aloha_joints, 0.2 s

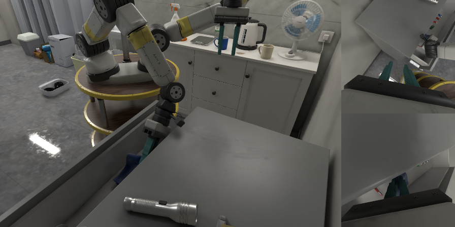R joints -26 56 6 98 -80 55 48, 666 7 73, 47 -48 -74, 52 -53 67, 10. L joints 86 63 124 108 -63 95 9, 494 341 382, 31 -14 -94, -40 -92 0, 36. Camera 1225 -28 654, -81 18 -56, 22 98 0
[1.507, 1.102, 2.161, 1.888, -1.106, 1.653, 0.161, 0.33, -0.453, 0.969, 0.113, 1.716, -1.391, 0.957, 0.845, 0.09]

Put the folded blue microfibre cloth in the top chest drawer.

[1.507, 1.102, 2.161, 1.888, -1.106, 1.653, 0.161, 0.33, -0.484, 1.005, 0.109, 1.722, -1.402, 0.962, 0.899, 0.05]
